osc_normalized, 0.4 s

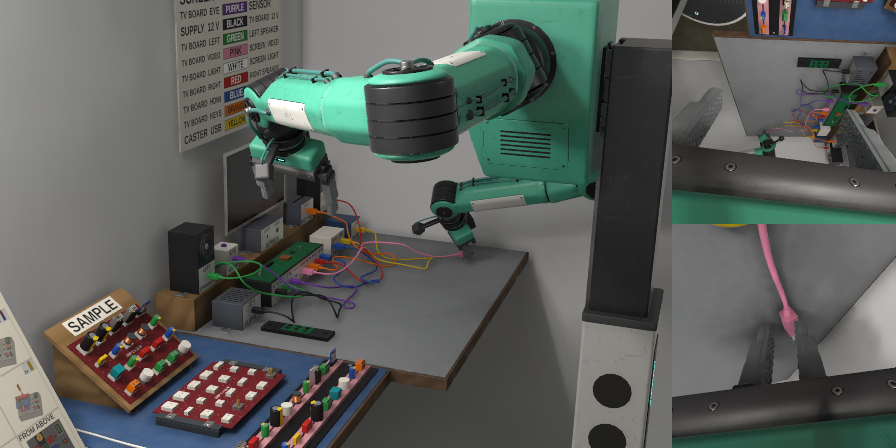R 319 -632 24, -10 -61 -78, 64 -65 42, 20. L 376 306 389, 3 -51 -86, 99 -10 10, 110. Base. Camera -227 1705 803, 34 -89 -29, -93 -36 1

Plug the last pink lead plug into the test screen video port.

[0.010, -0.022, -0.003, 0.000, 0.000, 0.000, 0.64, 0.000, 0.000, 0.000, 0.000, 0.000, 0.000, -1.00, 0.000, 0.000, 0.000]
